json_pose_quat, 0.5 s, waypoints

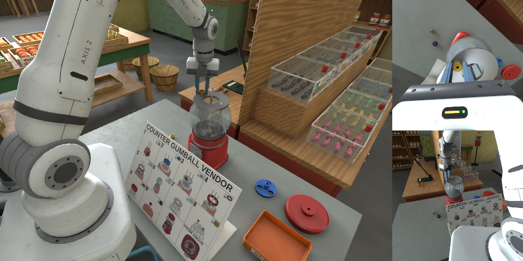R 523 292 331, -1 0 -100, 86 -52 0, 23. Base. Camera 191 -361 722, 34 70 -63, 91 -42 2
{"arm": {"position": [0.523, 0.292, 0.331], "rotation": [0.001, -0.871, -0.491, 0.002], "gripper": 0.023}, "base": [0.000, 0.000, 0.000]}

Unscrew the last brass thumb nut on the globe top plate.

{"arm": {"position": [0.524, 0.292, 0.332], "rotation": [0.000, -0.444, -0.896, -0.002], "gripper": 0.000}}
